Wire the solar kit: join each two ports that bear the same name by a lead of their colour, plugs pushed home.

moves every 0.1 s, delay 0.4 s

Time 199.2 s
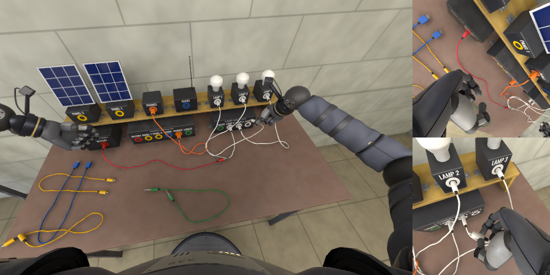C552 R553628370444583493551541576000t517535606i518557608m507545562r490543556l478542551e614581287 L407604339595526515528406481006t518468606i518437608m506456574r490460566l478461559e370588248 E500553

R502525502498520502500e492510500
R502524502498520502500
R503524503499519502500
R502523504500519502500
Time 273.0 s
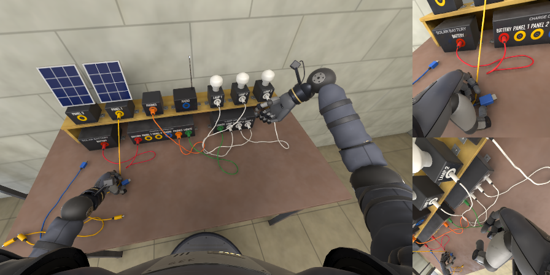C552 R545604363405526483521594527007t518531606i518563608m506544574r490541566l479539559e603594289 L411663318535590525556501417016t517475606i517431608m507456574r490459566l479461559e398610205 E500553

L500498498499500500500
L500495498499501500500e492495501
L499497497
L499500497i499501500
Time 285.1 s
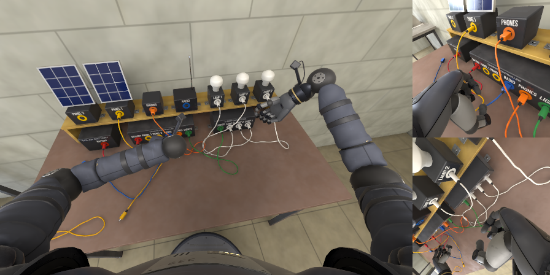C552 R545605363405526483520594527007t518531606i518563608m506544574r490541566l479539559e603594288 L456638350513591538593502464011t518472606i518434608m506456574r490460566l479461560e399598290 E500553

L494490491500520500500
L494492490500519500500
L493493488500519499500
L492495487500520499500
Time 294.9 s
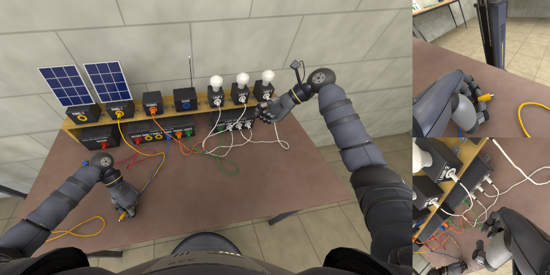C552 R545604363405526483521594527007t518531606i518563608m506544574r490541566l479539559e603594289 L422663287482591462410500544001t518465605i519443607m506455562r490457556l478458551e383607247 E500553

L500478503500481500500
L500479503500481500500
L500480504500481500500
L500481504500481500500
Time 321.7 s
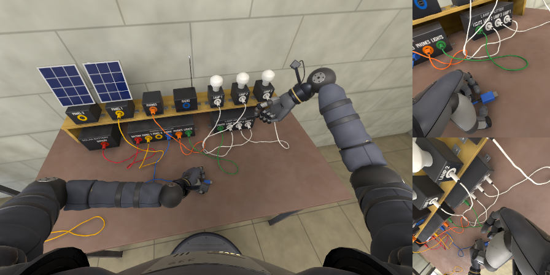C552 R545604363405526483521594527007t518531606i518563608m506544574r490541566l479539559e604593289 L497663317543590499498500400015t517475606i517432608m507457574r490460566l479461560e397601285 E500553

Lt500498500i501505500
Lt499497500i500505500
Lt500499500i500502499
Lt501490496i502509495m500500498r500500498l500499498
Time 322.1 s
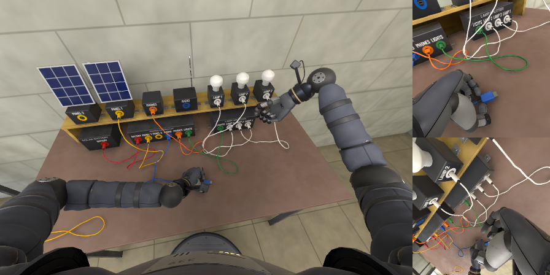C552 R545604363405526483521594527007t518531606i518563608m506544574r490541566l479539559e603593289 L497663317543590500498500400008t518470606i518438608m507457574r490460566l479461560e397601285 E500553

Lt502482491i504516490m500500497r500500497l501500497
Lt502480489i504519487m500500497l501500497
Lm500500497r500500497l501500497
Lt502478487i505521486m500500497r500500497
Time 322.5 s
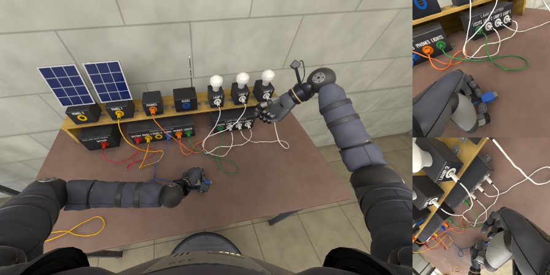C552 R545604363405526483521594527007t518531606i518563608m506544574r490541566l479539559e603593289 L497663317543590500498500400005t518469606i518441608m507457574r490460566l479461560e397601285 E500553

Lm500500497l500500498
Lm500500497r499500497l500500498
L500501500
L500493500500499500500t501478486m500500497r500499497l500499498
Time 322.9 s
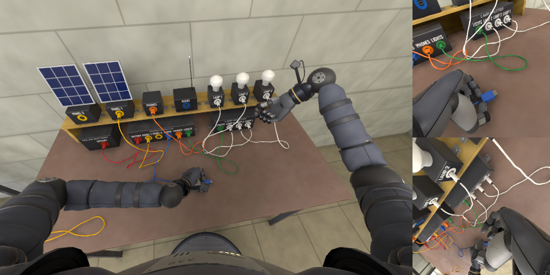C552 R545604363405526483521594527007t518531606i518563608m506544574r490541566l479539559e603593289 L497663317543590500498500400004t519468607i518441608m507456570r491460562l479461556e397601285 E500553

L499483501500497500500
L498474506500491500500t500482489i504519488m500500497r500499498l500499498e502496506
L496471511500485500500t500486492i503515491m500499497r500499498l500499498e507498508
L496472514500482501500t500489494i503512493e511502508
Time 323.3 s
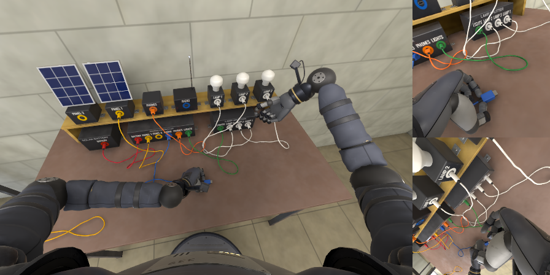C552 R545604363405526483521594527007t518531606i518563608m506544574r490541566l479539559e603593289 L497662317543590500499500400004t519468607i518441608m507456566r490460558l479460553e397601285 E500553

L496475515500481501500m500499499r499499499l500499499e514504507
L496478516500481500500t500487492i501514491r499498500e516505507
L495481517500481500500t502485491i500516489e517505508
L494483518500480500500t502485491r500499500e518505509
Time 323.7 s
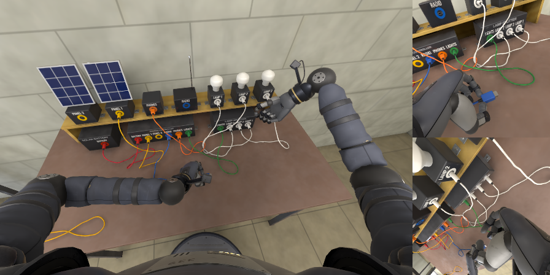C552 R545604363405526483521594527007t518531606i518563608m506544574r490541566l479539559e604593289 L495652321542590507515500401004t518468607i519441609m507456562r490459556l478459551e398600287 E500553

L494484520500480500500t502487492i503514491
L495486520500481500500
L495489521500481500500t500490494i502511493
L494491523500481501500i502511494
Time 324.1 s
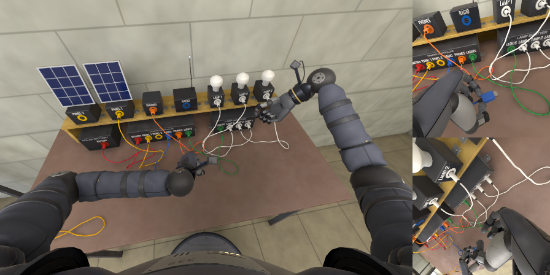C552 R545604363405526483521594527007t518531606i518563608m506544574r490541566l479539559e603594289 L493643328539591518542500409004t518467607i518441609m507455562r490457556l478458550e404602290 E500553

L493493524500481501500
L493494525500480500500e520499510
L493495525500480500500
L493494525500481500500
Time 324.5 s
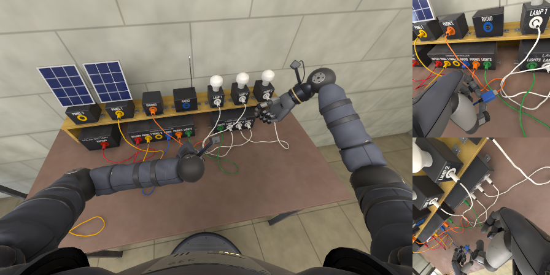C552 R545604363405526483521594527007t518531606i518563608m506544574r490541566l479539559e603594289 L491637338532590528566500425004t518467607i518441608m507455562r490457556l478458550e412604293 E500553

L493494525500481500500e520495512
L494493525500481500500e513472528
L494493524500481500500e509454537
L492491525500481501500t501488493i503513492m500500501e511452534
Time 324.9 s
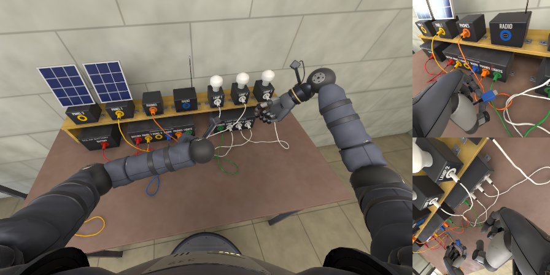C552 R545604363405526483521594527007t518531606i518563608m506544574r490541566l479539559e603594289 L487634350521591536587500451004t518467607i518441609m507455562r490457556l478458550e423605298 E500553

L492490524500481500500t501486492i503515491e515460526
L493487523500480500500t501484490i503517489e518467519
L494487523500481500500e521473515
L495489525500483500500t501489493i501513492m500500499r500499499e522480510
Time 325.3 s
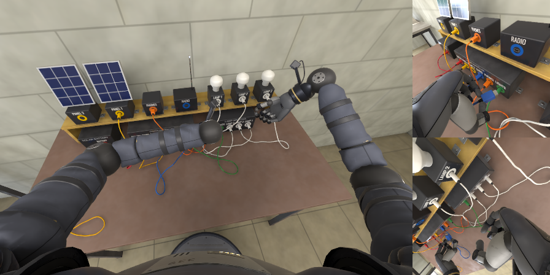C552 R545604363405526483521594527007t518531606i518563608m506544574r490541566l479539559e603594289 L484632360511591541596500474004t518467607i518441609m507455562r490457556l478458550e427594307 E500553

L494491525500485500500t501490494i502511493e521488506
L495494522500489500500e518493503
L496498518500493500500t501488493i502513492e514494502
L498499511t501490494i500511493
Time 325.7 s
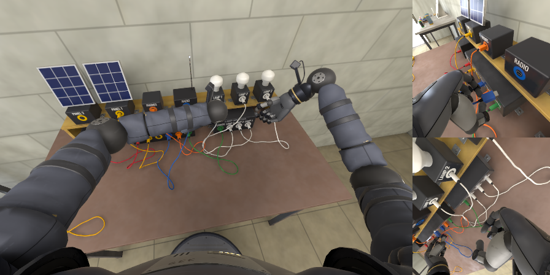C552 R545604363405526483521594527007t518531606i518563608m506544574r490541566l479539559e603593289 L481627371499591542600500502004t518467607i519441609m507455563r490457556l478458550e435579317 E500553

Lm500500501
hold
hold
hold
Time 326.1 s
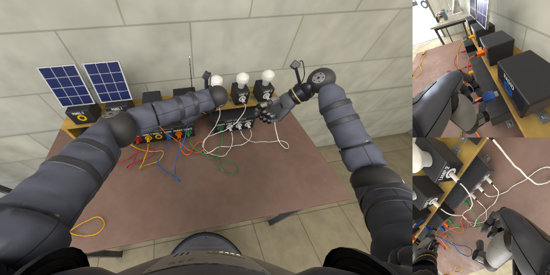C552 R545604363405526483521594527007t518531606i518563608m506544574r490541566l479539559e603594289 L479625380492591541598500517004t518467607i518441608m507455562r490456555l478458550e444575318 E500553

hold
hold
hold
hold
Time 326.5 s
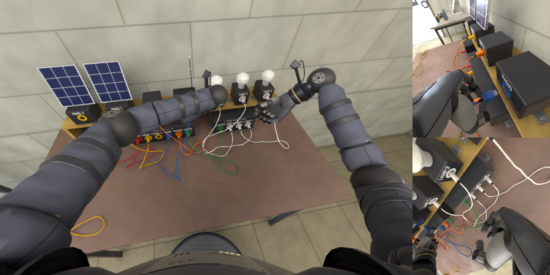C552 R545604363405526483521594527007t518531606i518563608m506544574r490541566l479539559e603594289 L479625380493591542599500517004t518467607i518441608m507455563r490456555l478458550e444575318 E500553

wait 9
L499498503499503500500
L498497506498507500500
L497497507498507500500
L498498507499505500500
L499499507
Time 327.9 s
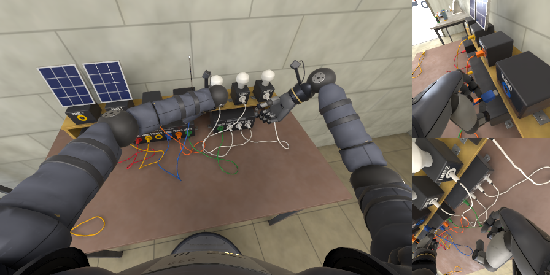C552 R545604363405526483521594527007t518531606i518563608m506544574r490541566l479539559e603594289 L479625380493591542599500517004t518467607i518441608m507455563r490456555l478458550e444575318 E500553

L499499507
L499500507
L499500505
L499499503500500500500t500489493i502512493r500501500
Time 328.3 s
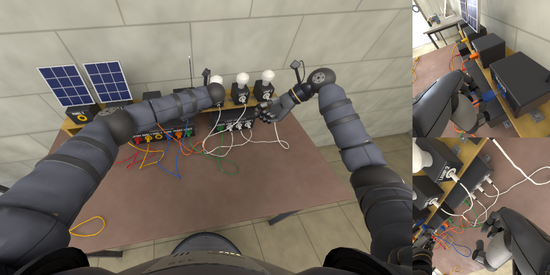C552 R545604363405526483521594527007t518531606i518563608m506544574r490541566l479539559e604594289 L478624383496592540600501508004t518467607i518441608m507455563r490456555l478458550e442573319 E500553

Lt501487492i503514491
L499500502t501485491i503516490
Lt502483489i504518488
Lt502481488i504520487
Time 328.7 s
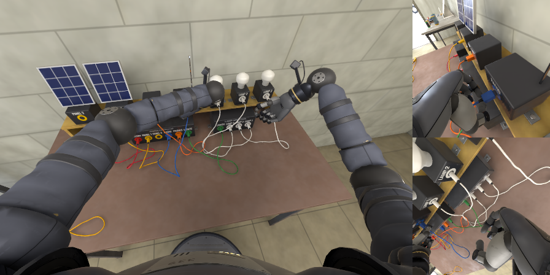C552 R545604363405526483521594527007t518531606i518563608m506544574r490541566l479539559e603594289 L478624385496592540600501508004t518467607i518441608m507455563r490456555l478458550e443573319 E500553

Lt503479486i504522485
hold
L499500501
hold
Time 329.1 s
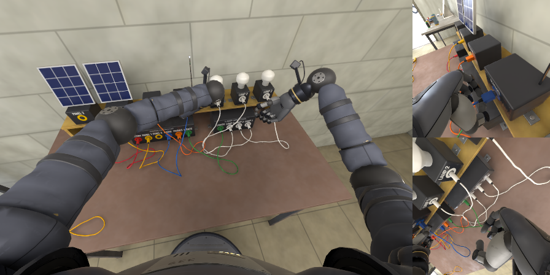C552 R545604363405526483521594527007t518531606i518563608m506544574r490541566l479539559e603594289 L478624385496592540600501508004t517467607i519441609m507455563r490457555l478458550e443573319 E500553

hold
hold
hold
hold
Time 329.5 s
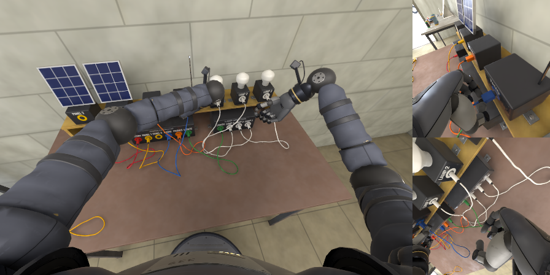C552 R545604363405526483521594527007t518531606i518563608m506544574r490541566l479539559e603594289 L478624385496592540600501507004t518467607i518441609m507455563r490457555l478458550e443573319 E500553

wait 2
L498500501500502500500
L497500502500504500500
L497500506501503500500
L498500509501502500500
L499499511
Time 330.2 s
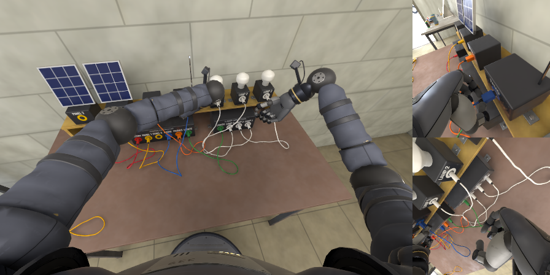C552 R545604363405526483521594527007t518531606i518563608m506544574r490541566l479539559e603594289 L478624385496592540600501507004t518467607i518441609m507455563r490457555l478458550e443573319 E500553

L499500511
L498500512
L498500514
L498500514
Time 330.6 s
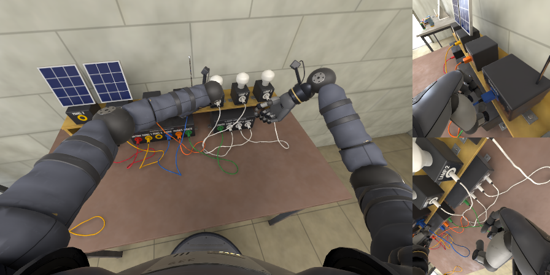C552 R545604363405526484521594528007t518531606i518563608m506544574r490541566l479539559e603594289 L477624387498591541600501503004t517467607i518441609m507455563r490457555l478458550e442572320 E500553

hold
hold
hold
L498501505
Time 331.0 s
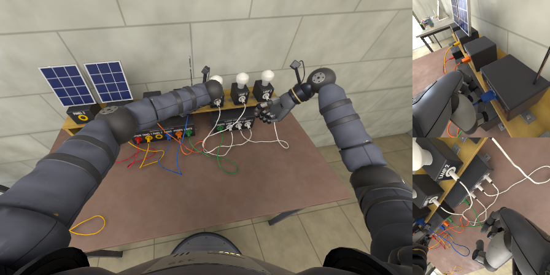C552 R545604363405526484521594528007t518531606i518563608m506544574r490541566l479539559e603594290 L478623389498591540600501503004t515467607i518441609m507455563r490457555l478458550e444572321 E500553

L499500499500500500500
L500500497
L500500499
L500500505
L500500511t503483490i504517489
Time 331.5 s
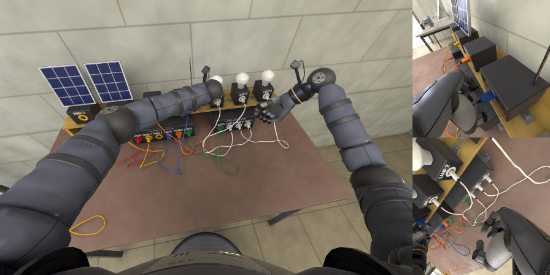C552 R545604363405526484521594528007t518531606i518563608m506544574r490541566l479539559e603594289 L477623388498591541600501503004t514467607i518441609m507455563r490457555l478458550e442573320 E500553

L499500508t501494497i501507497
L499500502t501501500i500499500
L499500501t501503500i500498500e496496501
L499500500t501504501i499496500
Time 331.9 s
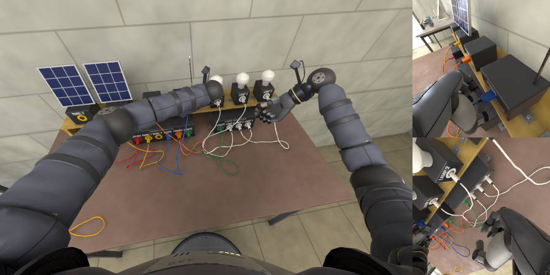C552 R545604363405526483521594528007t518531606i518563608m506544574r490541566l479539559e603594289 L478623388498592540600501503004t516467607i518441609m507455563r490457555l478458550e443573320 E500553

Lt501505501i499496500
Lt502505501i500496499m500501505r500502504l501502502
Lt502501499m500501506r500501503l501502505
Lt501498499i500499499m500500506r500502507l500501504
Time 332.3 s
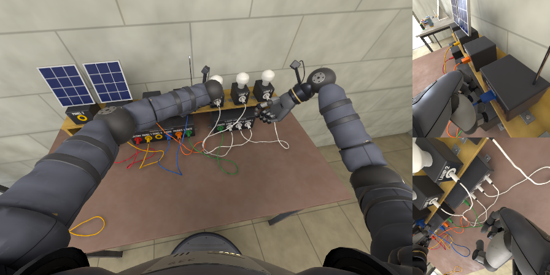C552 R545604363405526483521594527007t518531606i518563608m506544574r490541566l479539559e603593288 L477623387498591541600501503006t515469607i518439610m507455563r490457555l478458550e442572319 E500553

L500501501i500500499m499500506r500501504l500501506
Lt500498499m499500505
Lr500500502l501500504
Lm500500502
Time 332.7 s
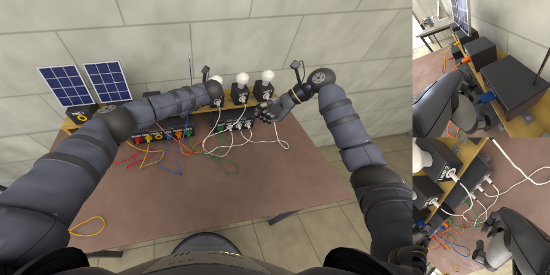C552 R545604363405526483521594527007t518531606i518563608m506544574r490541566l479539559e603594289 L477623387498591541600501503013t517473608i518435609m507456567r490459558l479460553e442572320 E500553

Li500501500r500500502
Lr500500502
L500495498
L500485495t501500500
